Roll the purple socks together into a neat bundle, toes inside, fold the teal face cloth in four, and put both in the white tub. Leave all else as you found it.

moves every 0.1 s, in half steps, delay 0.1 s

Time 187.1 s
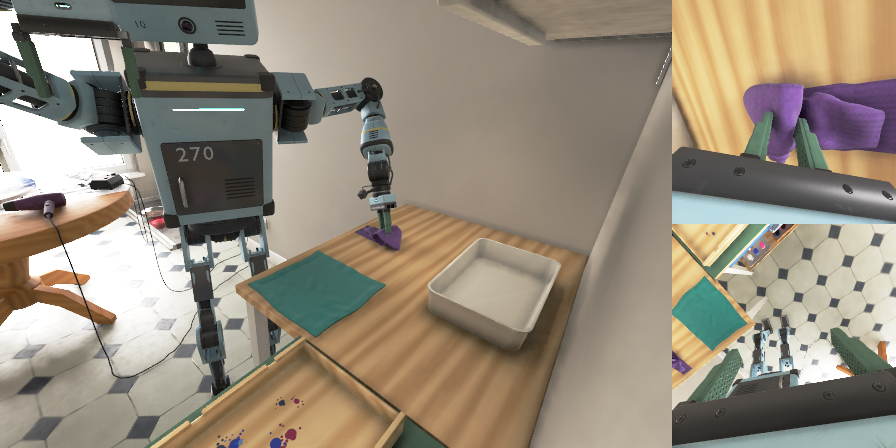C524 R405507384501600500408500461110e336488385 L549618496514591462468541585029e530509565

L496434514525498510500e497430479
L499432510529500510500e495438481
L500442502525502510500
L498462500517502507500
L500482500508500503500
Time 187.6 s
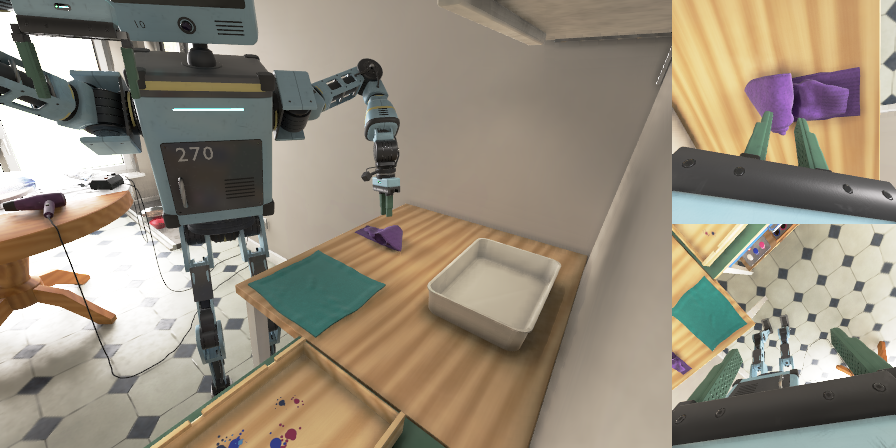C524 R405507384500600500408500461110e336488385 L548603498507598482465519592029e529494561

hold
hold
hold
hold
hold
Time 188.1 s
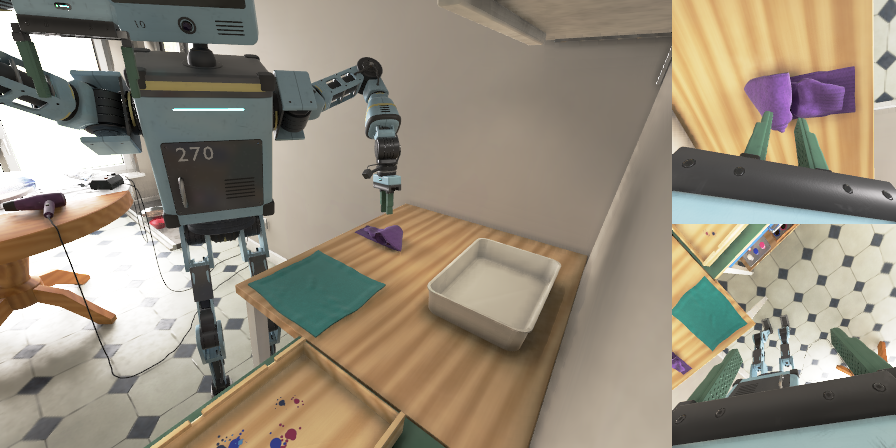C524 R405507384501600500408500461110e336488385 L548602499506599484465517592029e529493561

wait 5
L500500498
L501500496 B499500502
L501500490500502500500 B499500504
L500500486 B499501506
L501500482500504500500 B499501508
L501500478500504500500 B498501510
L502500474500504500500 B498501511
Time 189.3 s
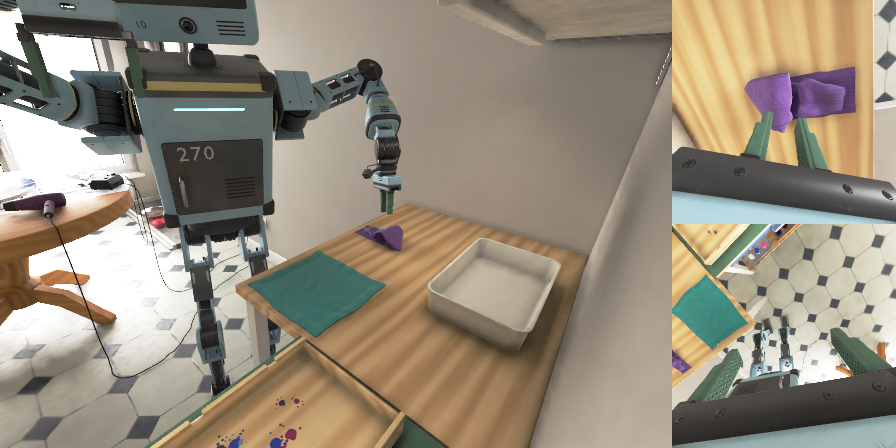C524 R407507384501600500409500459110e339488384 L548602498506599484465517592029e529495563

L501500468500506500500 B498501513
L501502464500506500500 B497501515
L502502460500506500500 B497501517
L502500458500508500500 B497501518
L503500456500508500500 B496501519
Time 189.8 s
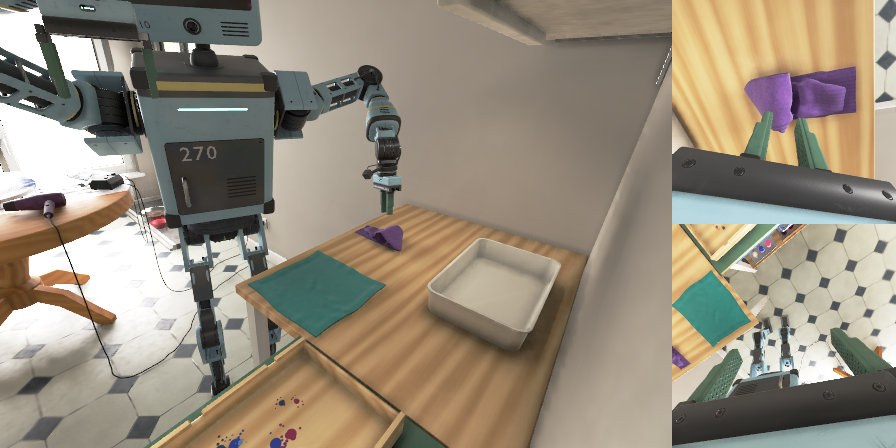C524 R413507386501600500411500454110e345488382 L548602498506599484465517592029e531501568

L503500452500508500500 B496501520
L502500450500508500500 B496501521
L502500448500508500500 B496501522
L502502446500510498500 B496502523
L502500444500510498500 B496502524
